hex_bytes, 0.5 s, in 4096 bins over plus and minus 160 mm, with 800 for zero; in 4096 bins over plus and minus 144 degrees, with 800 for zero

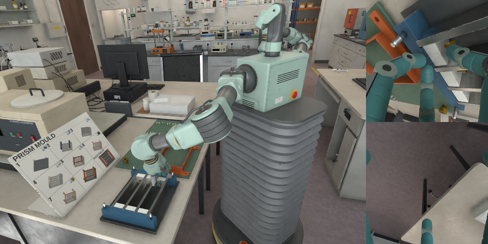R 490 319 1373, 0 100 0, -98 0 22, 142, tips 0 -82 147, 71 41 147, -71 41 147. L -131 620 747, 13 90 42, -26 44 -86, 21, tips 0 36 146, 9 -5 147, -9 -5 147. Base. Camera 692, -3 44 90, 100 6 0

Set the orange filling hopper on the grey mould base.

80080080080080080000080080080080080080080080080080A7F37DF800800800D9C800800800800800800800800800800800800
